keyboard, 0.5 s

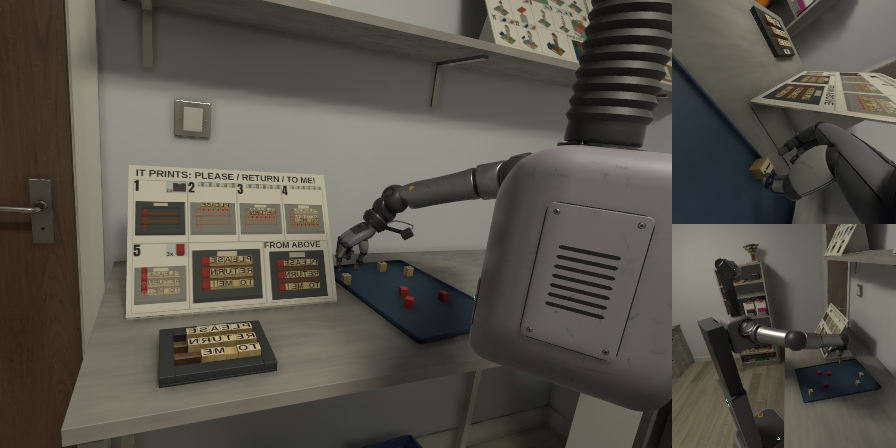R 64 328 938, -7 98 16, -91 0 -41, 17, tips 13 19 104, 13 61 105, 5 36 62, -8 34 55. Base. Camera 379, 2 23 97, 99 -10 0

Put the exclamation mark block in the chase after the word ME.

> a1 f14 w2 x1
